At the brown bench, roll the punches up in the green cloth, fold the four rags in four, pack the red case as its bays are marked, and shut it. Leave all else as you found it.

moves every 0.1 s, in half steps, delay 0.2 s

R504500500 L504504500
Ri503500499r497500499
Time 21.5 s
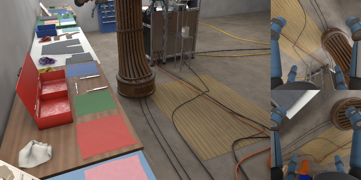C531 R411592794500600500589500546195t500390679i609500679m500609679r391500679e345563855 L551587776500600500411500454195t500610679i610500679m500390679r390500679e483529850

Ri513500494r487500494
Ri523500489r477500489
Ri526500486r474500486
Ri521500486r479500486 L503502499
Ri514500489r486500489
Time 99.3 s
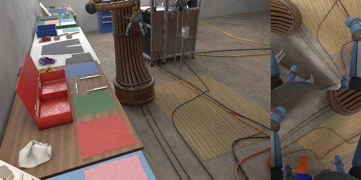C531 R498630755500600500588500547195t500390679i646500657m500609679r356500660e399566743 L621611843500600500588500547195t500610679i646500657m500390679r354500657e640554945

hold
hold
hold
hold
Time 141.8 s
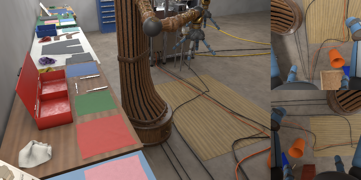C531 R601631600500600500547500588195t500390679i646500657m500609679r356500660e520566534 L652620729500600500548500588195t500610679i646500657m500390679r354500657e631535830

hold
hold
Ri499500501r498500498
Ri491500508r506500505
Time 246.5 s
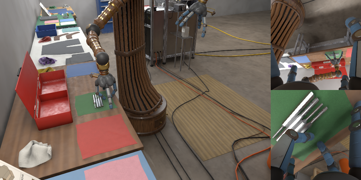C531 R446681538500600500595500531018t500480677i627500672m500517675r375500672e415593636 L593589611466594499570525433195t500610679i646500657m500390679r354500657e643533713

R501498503i506500495r490500492
hold
Ri505500496
R499500504
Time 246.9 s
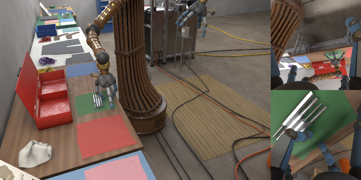C531 R446681538500600500595500531029t500475679i637500665m500524678r357500660e415592637 L592588611466594499570525433195t500610679i646500657m500390679r354500657e643532713

R499504504i505500496
R499506502i505500496
R501506503i505500496
R503504503
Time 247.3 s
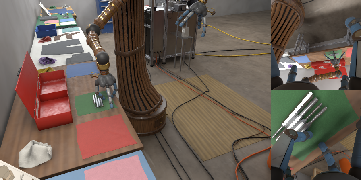C531 R446681538500600500595500531030t500475679i642500662m500524679r354500657e415592637 L592588611466594499570525433195t500610679i646500657m500390679r354500657e643532713

R507504505
R509504505
R511504506
R511504506
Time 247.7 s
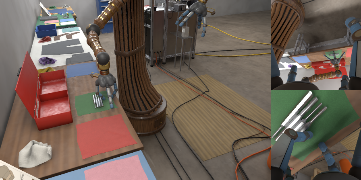C531 R446682538500600500595500531029t500475679i645500658m500524679r354500657e416593636 L592588611466594499570525433195t500610679i646500657m500390679r354500657e643532713

R510504508
R512504509
R512504509
R510504508
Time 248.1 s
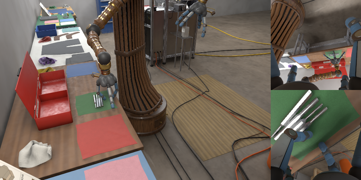C531 R448681538499600500595501531031t500474679i646500658m500524679r354500657e416593637 L592589611466594499570525433195t500610679i646500657m500390679r354500657e643532713

R510504508t500502499
R511504506
R511504506
R510504508t500502499
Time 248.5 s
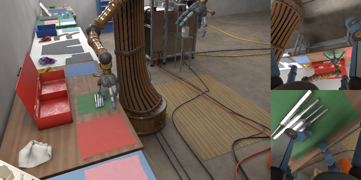C531 R449681539499600500595501531030t500474679i646500658m500524679r354500657e416593637 L592588611466594499570525433195t500610679i646500657m500390679r354500657e643532713

R512504509
R512504509t500502500
R510502508
R511502506t500502500m500502501
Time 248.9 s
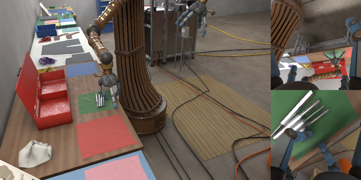C531 R451682540500600500595501531029t500475679i646500658m500524678r354500657e416594637 L592588611466594499570525433195t500610679i646500657m500390679r354500657e643532713

R509504505t500503499
R506504507m500501500
R504504506
hold
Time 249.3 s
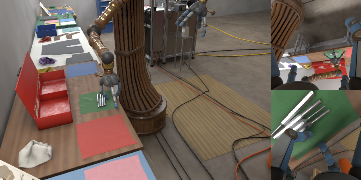C531 R452681540499600500595501531030t500475679i646500658m500524679r354500657e417594637 L592588611466594499570525433195t500610679i646500657m500390679r354500657e643532713

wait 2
R504500501m500501501
R504496500
R503492499t500501500
R501490498t500499500
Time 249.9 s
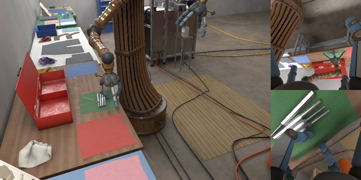C531 R453682540500600500595500531029t500476679i646500658m500525678r354500657e417594637 L592588611466594499570525433195t500610679i646500657m500390679r354500657e643532713

R504492491t500498501
R507496481m500499500
R511498476
R511498476
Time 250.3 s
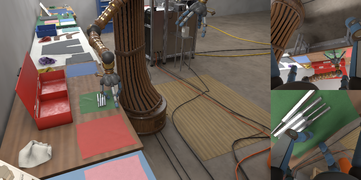C531 R454680538500600500595500531029t500476679i646500658m500525679r354500657e417594635 L593588611466594499570525433195t500610679i646500657m500390679r354500657e643532713

R505500487
R501504498
R499506504
R500504504
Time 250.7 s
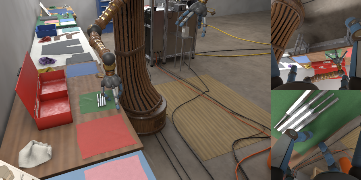C531 R456681533500600500595500531029t500476679i646500658m500525679r354500657e419593630 L593589611466594499570525433195t500610679i646500657m500390679r354500657e643532713

R502504505t500499500
R506502507
R511502506
R511502506m500501500
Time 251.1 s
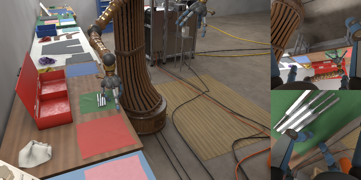C531 R456682534500600500595500531029t500476679i646500658m500524679r354500657e419593630 L592588611466594499570525433195t500610679i646500657m500390679r354500657e643532713

R510502508
R510502508
R510502508
R512502509
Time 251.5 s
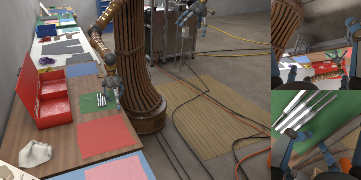C531 R457681534500600500595500531031t500474679i646500658m500525679r354500657e420593630 L592589611466594499570525433195t500610679i646500657m500390679r354500657e643532713

R512502507
R512502507
R512502509t500502500
R510504508
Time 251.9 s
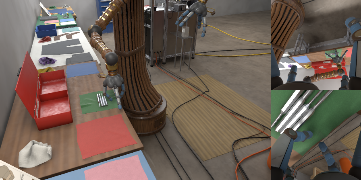C531 R459681535499600500595501531032t500474679i646500658m500525679r354500657e420594631 L592588611466594499570525433195t500610679i646500657m500390679r354500657e643532713

R511504506t500503499
R512504507
R512504507
R512502507t500503499
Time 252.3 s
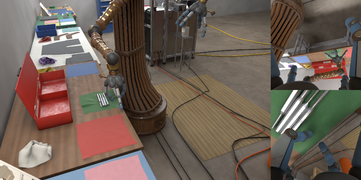C531 R461681535499600500595501531031t500474680i646500658m500525679r354500657e420594631 L592588611466594499570525433195t500610679i646500657m500390679r354500657e643532713

R514502509
R514502509
R512502507
R512502507
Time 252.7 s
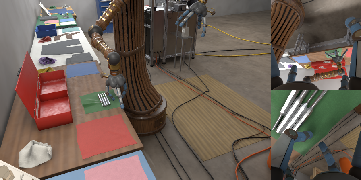C531 R463682536499600500595501531030t500475679i646500658m500525679r354500657e421595631 L592589611466594499570525433195t500610679i646500657m500390679r354500657e643532713

R512502507e511510498
R512502507
R512502509
R510500508
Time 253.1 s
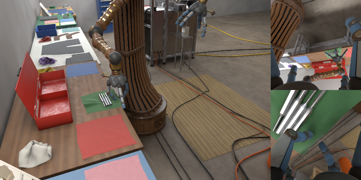C531 R465682537500600500595501531030t500476679i646500658m500525679r354500657e421595631 L592588611466594499570525433195t500610679i646500657m500390679r354500657e643532713

R509494510
R507486511t500501499
R503478510t500499500
R499478508
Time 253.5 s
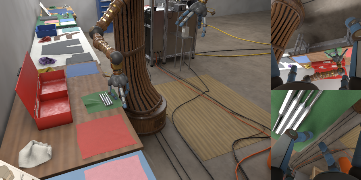C531 R467681538500600500595500531029t500477678i646500658m500525679r354500657e422596632 L593589611466594499570525433195t500610679i646500657m500390679r354500657e643533713

R500486506
hold
hold
hold
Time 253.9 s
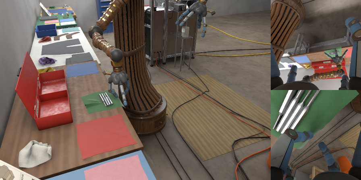C531 R467678539500600500595500531029t500476678i646500658m500525679r354500657e421596633 L593588611466594499570525433195t500610679i646500657m500390679r354500657e643532713

hold
R504500508494500515500t500498501m500501500
R506502513489498528500t500497501m500502500
R508502514488498532500t500498500
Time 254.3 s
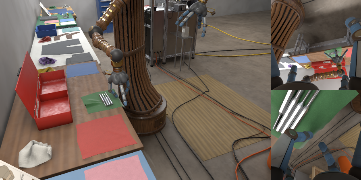C531 R467678539500600500595500531029t500476678i646500658m500525679r354500657e421595632 L592589611466594499570525433195t500610679i646500657m500390679r354500657e643532713

R508502512490500533500t500498500m500502500
R508504514489500534500
R508506512487498534500t500498500m500502500
R506506513488498532500
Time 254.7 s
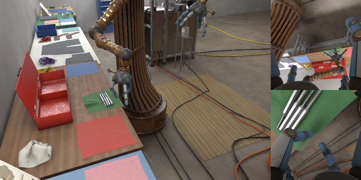C531 R468679541478597493592523531034t500473679i646500658m500527679r354500657e422595630 L593588611466594499570525433195t500610679i646500657m500390679r354500657e643532713

R506504513490498533500t500498500m500502500
R508504514489498534500
R508506514487498534500t500498500m500502500
R506506513488498532500
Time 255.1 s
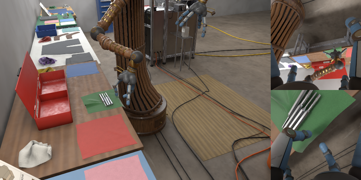C531 R469680543455588484583547529038t500471679i646500658m500529679r354500657e426596625 L592588611466594499570525433195t500610679i646500657m500390679r354500657e643532713

R504506512491500531500
R500510506495500519500
R495518502497500507500
R492520499
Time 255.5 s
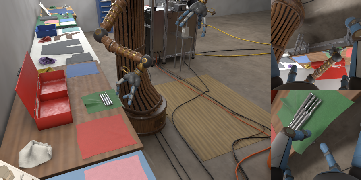C531 R469681545436573477569568525041t500469679i646500658m500530679r354500657e433597619 L593588611466594499570525433195t500610679i646500657m500390679r354500657e643532713

R491520501
R489510500
R486502497
R484498496
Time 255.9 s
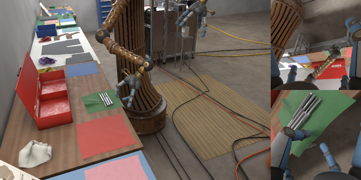C531 R468685544433571476566571524042t500469679i646500658m500531679r354500657e435598618 L592588611466594499570525433195t500610679i646500657m500390679r354500657e643532713

R484498498
R485498499
R486498497
R484498496
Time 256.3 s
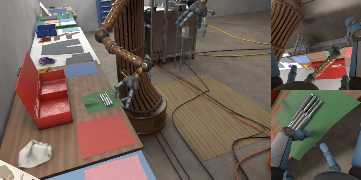C531 R465686543433571476566571524042t500469679i646500658m500531679r354500657e434598619 L593589611466594499570525433195t500610679i646500657m500390679r354500657e643532713

R484496496
hold
hold
R499498504
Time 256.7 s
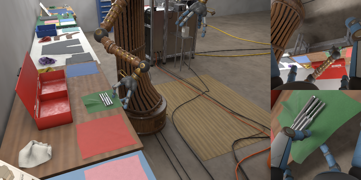C531 R462686542434571476566571524042t500469679i646500658m500531679r354500657e432597619 L592588611466594499570525433195t500610679i646500657m500390679r354500657e643532713

hold
Rt500501500m500499500
R499496502
R497494501t500503500m500497500
R497492501t500503499i499500501m500495498r501500501
R499492502t500502500i500500499m500497500
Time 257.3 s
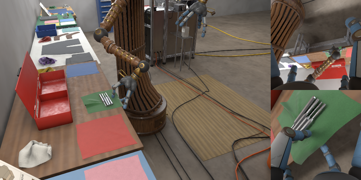C531 R461686542434571476566571524040t500470679i646500658m500530679r354500657e432597619 L592588611466594499570525433195t500610679i646500657m500390679r354500657e643532713

R501492503t500502499i499500500m500497499
R501492503t500506498i495500504m500492497r503500503
R501492503t500504500i501500499m500497500r500500499
R500492504t500501500i501500500m500497499r500501500
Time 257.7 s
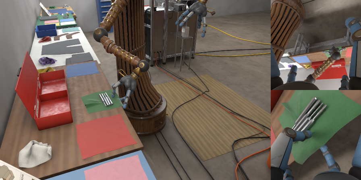C531 R461685542434571476567571524034t500473679i645500658m500526678r354500658e432596619 L592588611466594499570525433195t500610679i646500657m500390679r354500657e643532713

R502492505t500499501i503500498m500502502r498500498
R503492503t500503501m500498501
R503492503t500503501
R501492503t500504500m500496500
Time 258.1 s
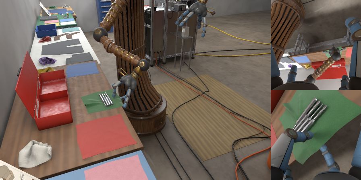C531 R462684542434571476566571524027t500476678i646500658m500522678r355500658e431596619 L592588611466594499570525433195t500610679i646500657m500390679r354500657e643532713

R501492503t500505500m500495500
R503492503t500502499m500498499
R502494505t500506497i498500502m500491496r503500503
R500494504t500504500i500500499m500496500r499500500
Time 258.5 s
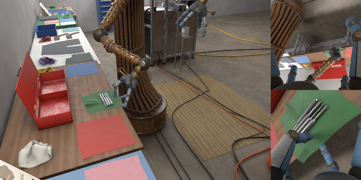C531 R462682542434571476566571524019t500481679i646500658m500519679r354500658e431596619 L592589611466594499570525433195t500610679i646500657m500390679r354500657e643532713

R501492503t500502501
R501492503t500502502m500499502
Rt500501500i503500497m500499500
Rt500506497i502500498m500491496r502500501
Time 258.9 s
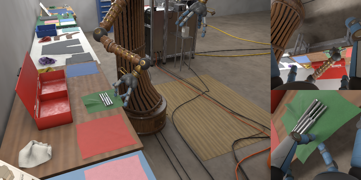C531 R463681542434571476566571524009t500486678i643500661m500514678r355500658e431595619 L592588611466594499570525433195t500610679i646500657m500390679r354500657e643532713

Rt500504500i505500496m500496500r499500499
R499496502t500503501m500497501
Rt500502502m500498502
Rt500505500m500496500
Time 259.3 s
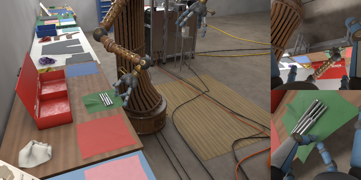C531 R463681542434571476566571524000t500490678i640500662m500509677r358500661e431595619 L592588611466594499570525433195t500610679i646500657m500390679r354500657e643532713

Rt500506500m500493502
Rt500508500m500492500
Rt500509498m500491497
Rt500514492i499500501m500483492r501500501
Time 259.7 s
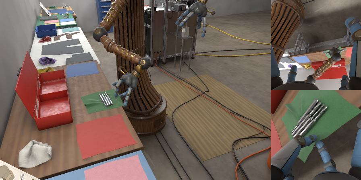C531 R463681542434571476566571524000t500491681i644500659m500509681r356500659e431595619 L592588611466594499570525433195t500610679i646500657m500390679r354500657e643532713

Rt500521488i495500504m500475486r505500504
Rt500523487i491500507m500472484r509500507
Ri491500507r509500507
R499496504i492500506r508500506
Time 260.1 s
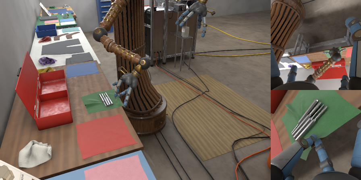C531 R463681542434571476566571524000t500491683i643500661m500506682r358500661e431595619 L592589611466594499570525433195t500610679i646500657m500390679r354500657e643532713

Rt500522487i492500505r508500505
R499496502i492500505r508500505
Ri492500505r507500504
Ri492500505r508500504
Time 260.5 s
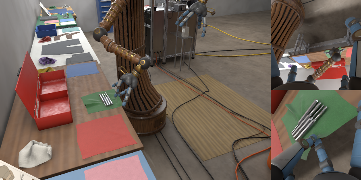C531 R463681543434571476566571524000t500491683i632500669m501505682r369500669e431595619 L592588611466594499570525433195t500610679i646500657m500390679r354500657e643532713

hold
R499496504r506500503
R499488504502500494500i499500500r506500503
R501480503505500487500
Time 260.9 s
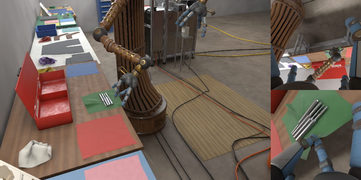C531 R463680542434571476566571524000t500491683i622500675m501505681r378500674e431595619 L592588611466594499570525433195t500610679i646500657m500390679r354500657e643532713

R501476503506500483500i499500500
R497474503506500485500i497500501
R489474500506500483500i496500501r501500500
R482474496507500477500i496500501
